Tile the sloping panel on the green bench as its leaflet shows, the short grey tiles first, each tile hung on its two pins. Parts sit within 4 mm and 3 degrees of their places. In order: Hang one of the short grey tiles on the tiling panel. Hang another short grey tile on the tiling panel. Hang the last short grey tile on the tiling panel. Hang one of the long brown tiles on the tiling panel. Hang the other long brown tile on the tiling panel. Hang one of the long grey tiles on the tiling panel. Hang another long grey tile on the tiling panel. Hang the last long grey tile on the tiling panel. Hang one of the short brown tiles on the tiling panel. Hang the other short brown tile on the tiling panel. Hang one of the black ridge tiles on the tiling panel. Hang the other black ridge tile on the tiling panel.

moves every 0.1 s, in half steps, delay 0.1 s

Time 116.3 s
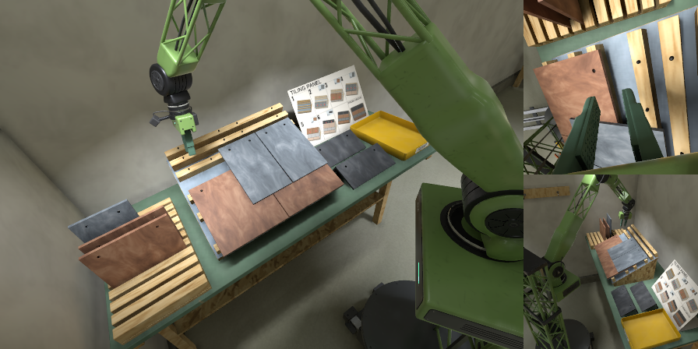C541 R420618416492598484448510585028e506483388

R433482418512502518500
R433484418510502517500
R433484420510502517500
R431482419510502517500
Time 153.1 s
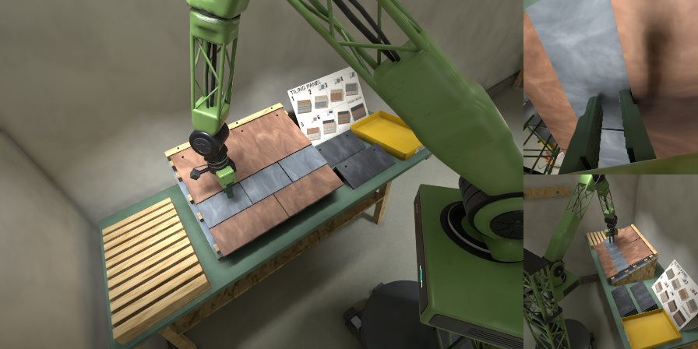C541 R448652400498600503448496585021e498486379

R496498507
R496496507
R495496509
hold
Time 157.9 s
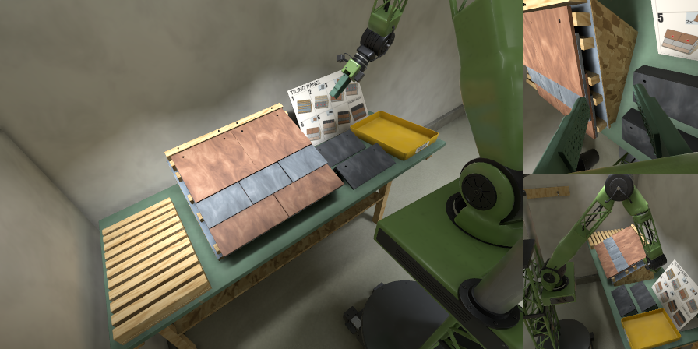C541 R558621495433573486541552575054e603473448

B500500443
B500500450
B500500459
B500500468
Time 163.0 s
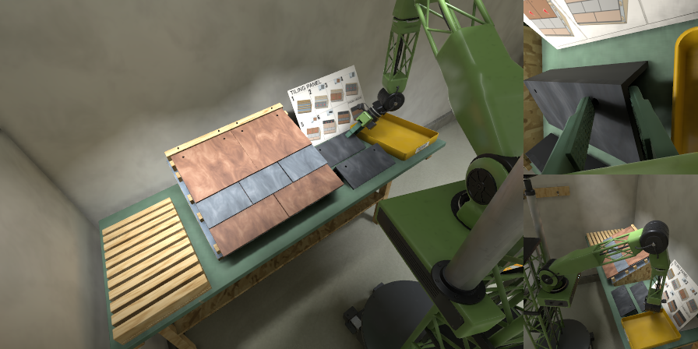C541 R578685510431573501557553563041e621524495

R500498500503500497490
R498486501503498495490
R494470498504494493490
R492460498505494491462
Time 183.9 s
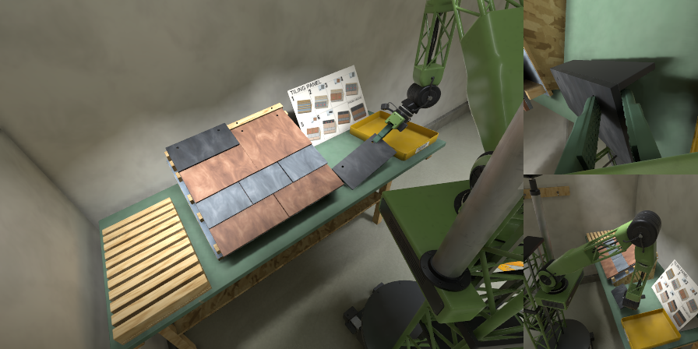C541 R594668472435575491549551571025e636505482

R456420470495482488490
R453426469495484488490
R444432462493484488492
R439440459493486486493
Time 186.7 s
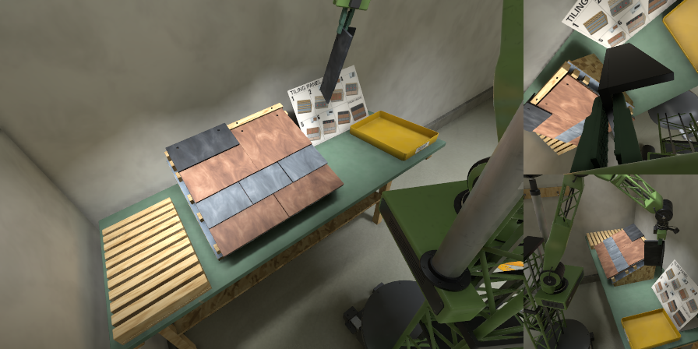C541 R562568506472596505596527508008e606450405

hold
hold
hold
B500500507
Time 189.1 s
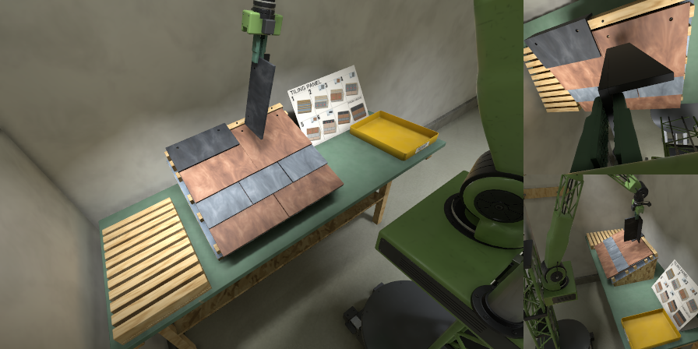C541 R484568456470595496580527553008e574450388

R449488511523500516500
R445506512523500516500
R451524512519500513500
R467538514512498508500
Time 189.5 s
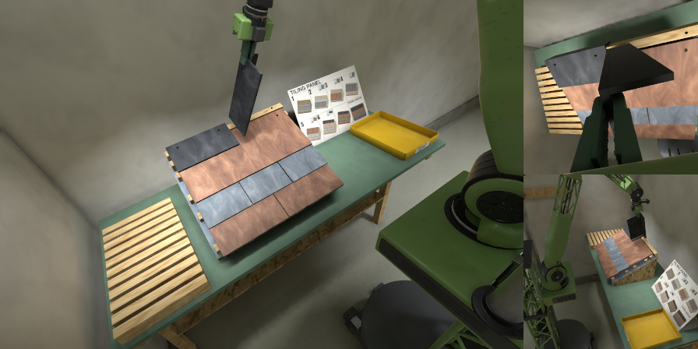C541 R472570459458590515577526558008e571450385

R488540515503498503500
R517534527497498505500
R541528540495498509500
R558526547497496510500
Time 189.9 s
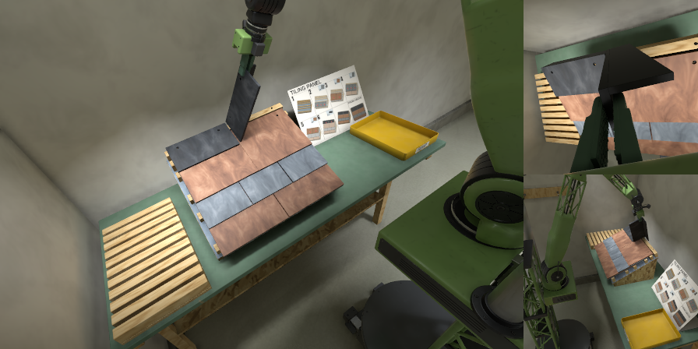C541 R473577464455588513575530559008e568452390

R561538552498498508500
R560548555497498505500
R558556555497498505495
R548562554497498505494
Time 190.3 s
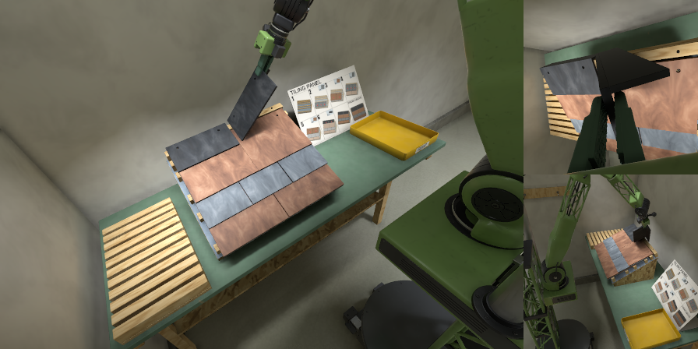C541 R487585476444583506568541561012e573455403

R542568553497496505494
R533576548496496507493
R523578544494496507500
R516562533497498505492
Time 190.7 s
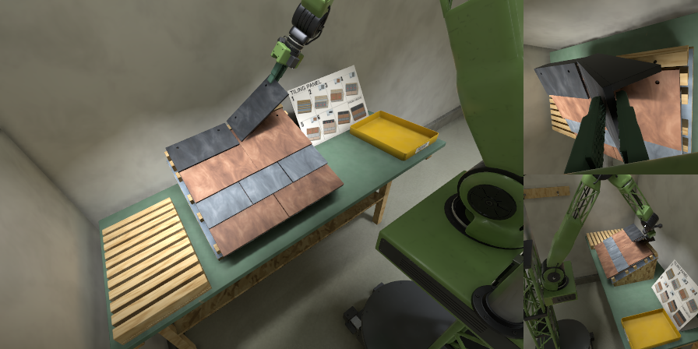C541 R494599486436577498560551561015e572463421

R510546523498500501492
R506524510501502498492
R501512504
hold
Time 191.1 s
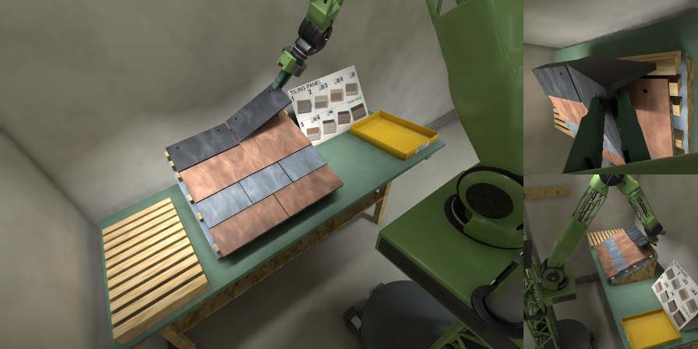C541 R495604489433574496558555561016e572467427

hold
hold
hold
R500520506502502494500
R502536515501500496500
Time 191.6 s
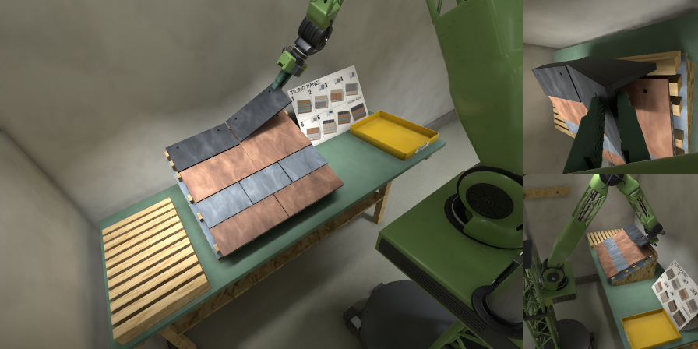C541 R496605489433574496557555561017e571468429

R504546522501500498500
R505546520501502498500
R504544518501502498500
R502542515498500499500
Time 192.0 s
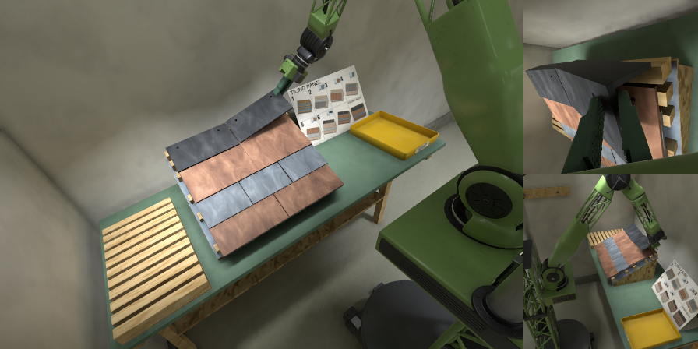C541 R496614493431573494555557561018e570474438

R501536513498500499500
R499532510
R498524508501500496500
R498522508
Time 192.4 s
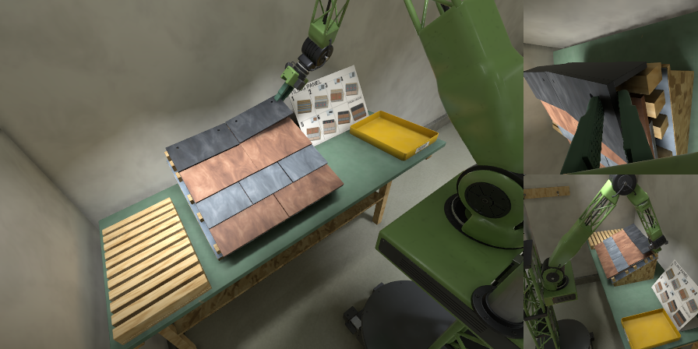C541 R496620496429570492553560560019e568479444

R498520508501500496500
R498516506
R498518506503502495500
R498518506505504491500
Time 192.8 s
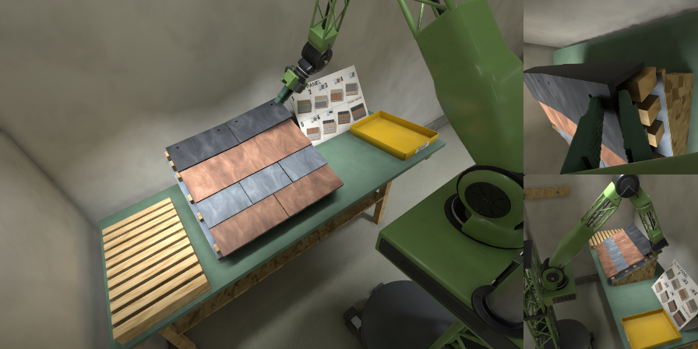C541 R496624497429570491552561560020e567482447

R498512506506506487500
R498512506508506486500
hold
R497514503505502491510
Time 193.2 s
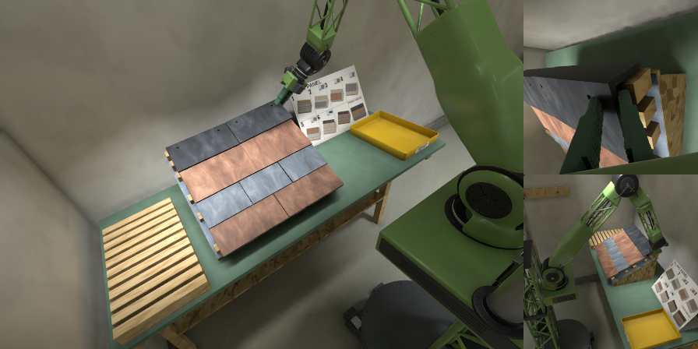C541 R496625498432573494556557560020e566481446

R497514503504502493507
R497514503504502493500
hold
hold
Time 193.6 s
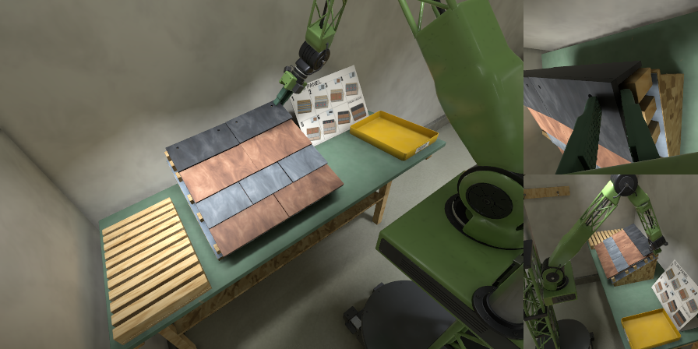C541 R496625498434575496558554561025e566480445

hold
R507504506
R517492507501500498540
R531470506501500498540
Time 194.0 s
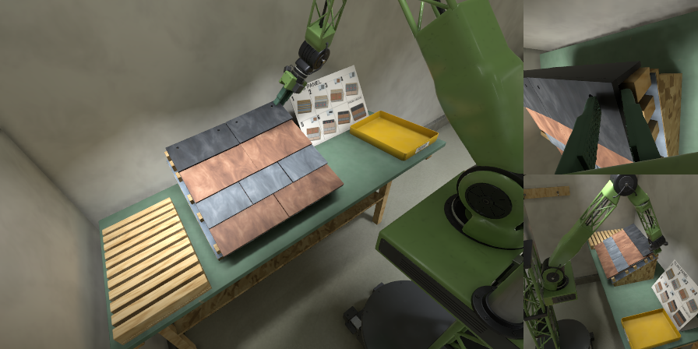C541 R497624498434575496558554561027e566480444

R538446504500500500540
R537428500500500500533
R535422501
R531422500
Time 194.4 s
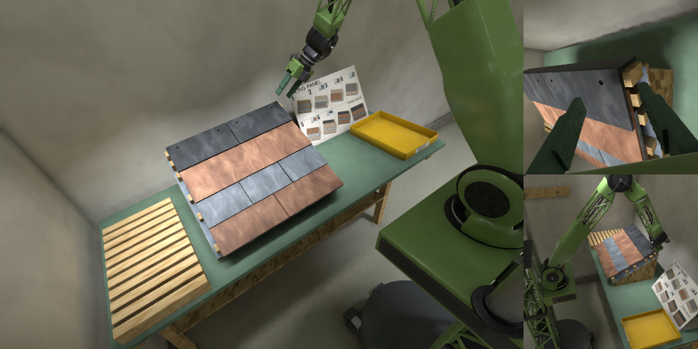C541 R504612499435576496559554561070e573473439

R527428501
R518448503
R514466502
R506484502
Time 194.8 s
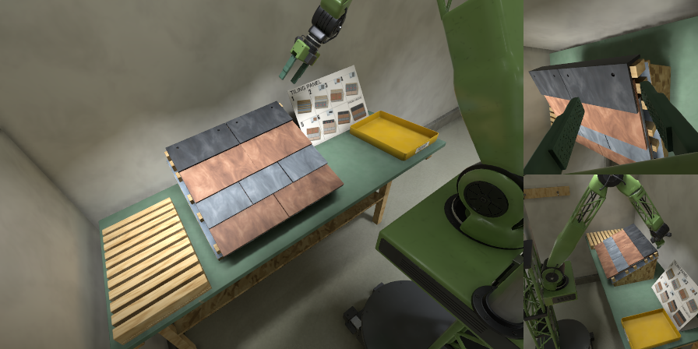C541 R510598499435576497559553561070e580466430

hold
hold
R500500500
hold
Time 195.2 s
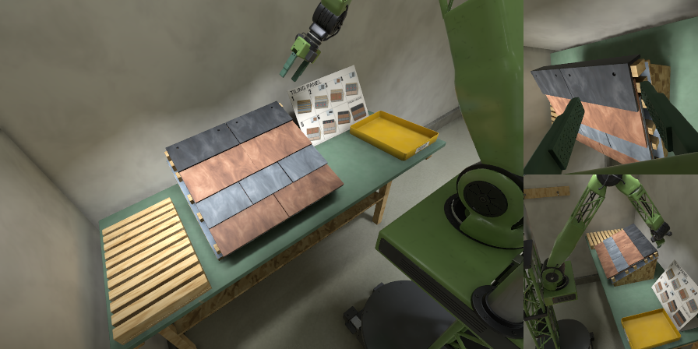C541 R510597499435576496559554561070e582465428

hold
hold
hold
hold
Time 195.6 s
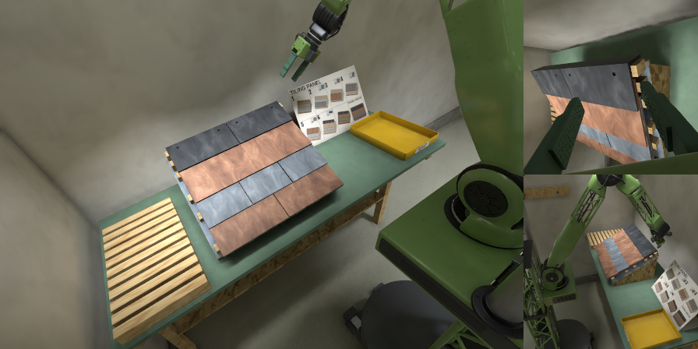C541 R510597499435576496559554561070e582465428

hold
hold
hold
hold
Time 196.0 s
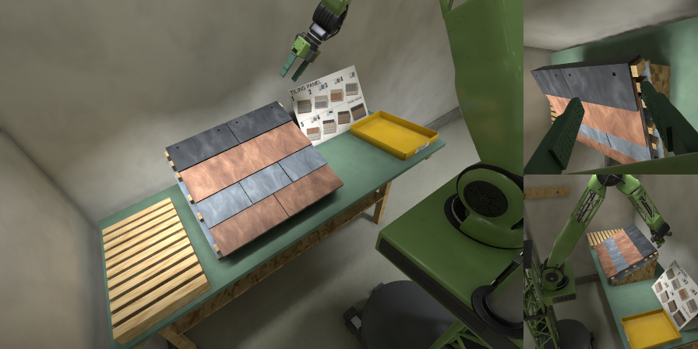C541 R510597499435576496559554561070e582465428

done
